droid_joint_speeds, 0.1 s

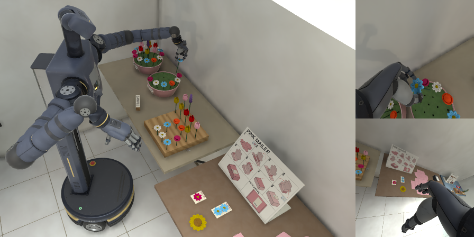R joints 93 107 -51 120 -79 91 -163, 329 -460 496, 0 0 -100, 100 0 0, 96, tips 15 -12 123, 21 106 124, 4 106 125, -13 107 122, -28 104 102. L joints 52 62 -37 78 52 -86 40, 568 520 254, -19 -12 -97, -79 -57 23, 27, tips 15 -17 124, 16 -73 125, 7 -45 63, -10 -43 56, -22 -42 50. Torso joints 819. Base. Camera 486 -1147 1321, 4 71 -70, 100 0 7

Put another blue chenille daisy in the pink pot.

[0.00, 0.01, 0.00, 0.00, 0.00, 0.00, -0.01, 0.00, 0.000, 0.000, 0.000, 0.000, 0.000, 0.000, 0.000, 0.000, 0.000, 0.000, 0.000, 0.000, 0.000, 0.000, 0.000, 0.28, -0.19, -0.01, -1.06, -0.09, 0.25, -0.65, 0.88, 0.000, 0.000, 0.000, 0.000, 0.000, 0.000, 0.000, 0.000, 0.000, 0.000, 0.000, 0.000, 0.000, 0.000, 0.000, 0.000, 0.000, 0.000, 0.00]
